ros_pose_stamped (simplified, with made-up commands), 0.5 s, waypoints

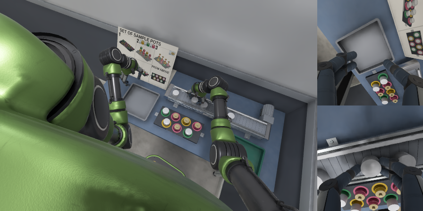R 575 83 85, 0 0 -100, 0 -100 0, 35, tips 0 -26 146, 12 26 147, -12 26 147. L 426 431 202, 0 0 -100, 91 -42 0, 53, tips 0 35 145, 12 -34 147, -12 -35 146. Base. Camera 85 35 928, 36 23 -91, 55 -84 0
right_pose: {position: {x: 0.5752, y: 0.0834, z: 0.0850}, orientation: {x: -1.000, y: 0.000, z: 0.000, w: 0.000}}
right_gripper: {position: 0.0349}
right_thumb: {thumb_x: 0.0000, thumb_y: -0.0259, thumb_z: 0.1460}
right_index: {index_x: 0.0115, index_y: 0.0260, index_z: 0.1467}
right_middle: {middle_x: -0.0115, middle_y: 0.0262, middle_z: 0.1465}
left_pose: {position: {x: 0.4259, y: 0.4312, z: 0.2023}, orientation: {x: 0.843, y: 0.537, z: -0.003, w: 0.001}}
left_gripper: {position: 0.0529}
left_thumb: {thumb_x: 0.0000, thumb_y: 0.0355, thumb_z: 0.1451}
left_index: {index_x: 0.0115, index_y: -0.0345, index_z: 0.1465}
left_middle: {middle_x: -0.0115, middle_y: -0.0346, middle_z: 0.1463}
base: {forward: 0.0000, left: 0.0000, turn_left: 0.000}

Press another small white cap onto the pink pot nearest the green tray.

right_pose: {position: {x: 0.5681, y: 0.0781, z: 0.1131}, orientation: {x: -1.000, y: 0.000, z: 0.000, w: 0.000}}
right_gripper: {position: 0.0167}
right_thumb: {thumb_x: 0.0000, thumb_y: -0.0034, thumb_z: 0.1369}
right_index: {index_x: 0.0115, index_y: 0.0077, index_z: 0.1414}
right_middle: {middle_x: -0.0115, middle_y: 0.0086, middle_z: 0.1412}
left_pose: {position: {x: 0.4259, y: 0.4314, z: 0.2023}, orientation: {x: 0.843, y: 0.537, z: -0.003, w: 0.001}}
left_gripper: {position: 0.0532}
left_thumb: {thumb_x: 0.0000, thumb_y: 0.0357, thumb_z: 0.1451}
left_index: {index_x: 0.0115, index_y: -0.0353, index_z: 0.1466}
left_middle: {middle_x: -0.0115, middle_y: -0.0357, middle_z: 0.1463}
base: {forward: 0.0000, left: 0.0002, turn_left: 0.000}
